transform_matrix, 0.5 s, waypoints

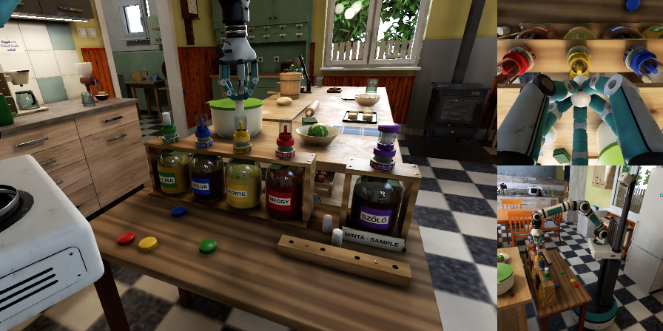R 668 186 372, 0 0 -100, 56 83 0, 19, tips 0 -17 146, 17 -6 146, 11 15 147, -10 14 146, -16 -5 147. Base. Camera 117 -390 491, 65 65 -40, 69 -72 -3
matrix: -0.832 0.555 0.002 0.668 0.555 0.832 -0.001 0.186 -0.003 0.000 -1.000 0.372; gripper: 0.019; thumb: 0.000 -0.017 0.146; index: 0.017 -0.006 0.146; middle: 0.011 0.015 0.147; ring: -0.010 0.014 0.146; little: -0.016 -0.005 0.147
base: 0.000 0.000 0.000

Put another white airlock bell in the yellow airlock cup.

matrix: -0.826 0.564 0.004 0.669 0.564 0.826 -0.001 0.184 -0.004 0.002 -1.000 0.349; gripper: 0.005; thumb: 0.000 -0.008 0.142; index: 0.007 -0.003 0.141; middle: 0.003 0.005 0.140; ring: -0.004 0.005 0.140; little: -0.003 -0.001 0.140
